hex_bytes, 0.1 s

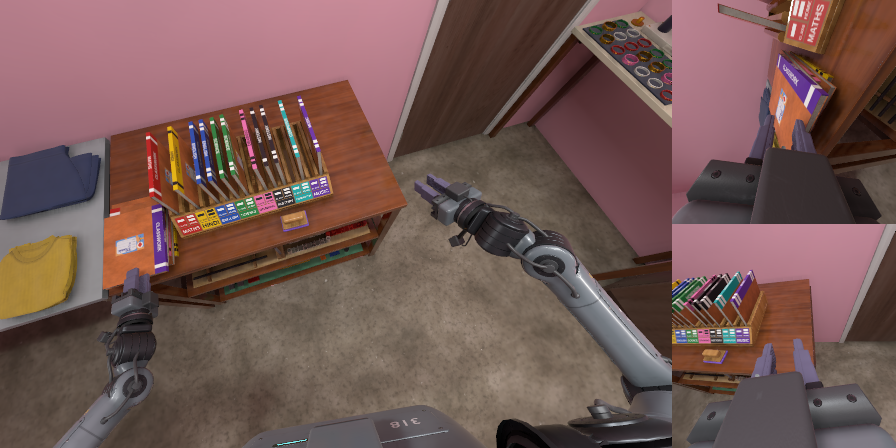R 224 533 315, -44 43 79, 87 0 49, 28. L -557 693 111, -43 30 85, 14 95 -27, 28. Base. Camera 790, 0 93 36, 100 0 0

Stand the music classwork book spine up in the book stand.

800800800800800800B4A8248927C48D180F7FEB4A800800800
